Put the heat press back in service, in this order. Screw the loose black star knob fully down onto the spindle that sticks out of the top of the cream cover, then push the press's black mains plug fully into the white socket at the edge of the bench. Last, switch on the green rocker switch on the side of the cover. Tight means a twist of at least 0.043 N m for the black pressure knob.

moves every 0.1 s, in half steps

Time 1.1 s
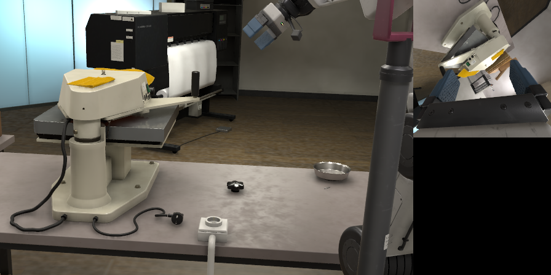C516 R534538665429570502457459419094e615488516

hold
R500506506504498499500
R499518515509496495500
R498536530519494487500
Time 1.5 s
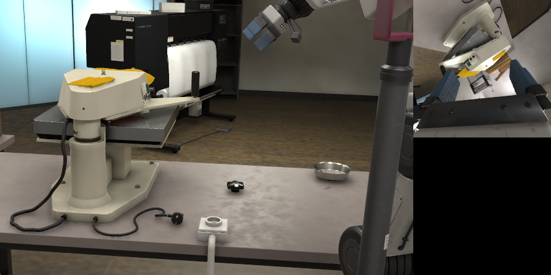C516 R534540668431572503458464417094e615487517

R498552543531492479500
R499566556541490466500
R501572563550488457500
R502574565557486450500
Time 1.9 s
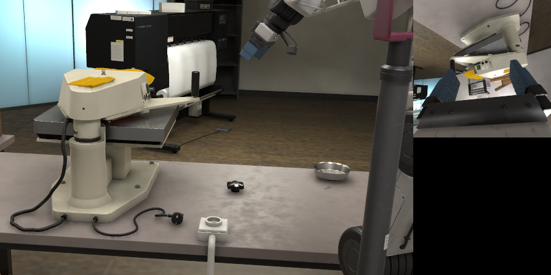C516 R534554679450584523461502408094e614487523

R502576565558482448500
R500580566554474449500
R499588568548464451500
R496598572541454454500
